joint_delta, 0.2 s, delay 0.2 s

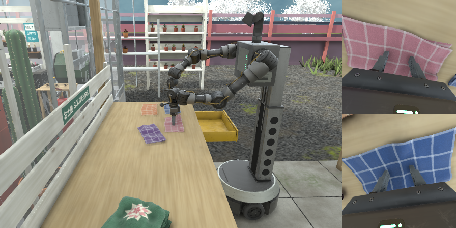R joints 86 7 -126 57 -56 15 -34, 627 -172 816, 1 0 -100, -1 -100 0, 55. L joints 41 -8 1 60 -33 -102 -143, 634 150 815, 1 0 -100, 0 -100 0, 55. Torso joints 772. Base. Camera 724 1748 1486, -4 -93 -36, -100 4 0

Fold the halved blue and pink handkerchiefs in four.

R528533524586481472531512 L479476540580481427487512 B500500500
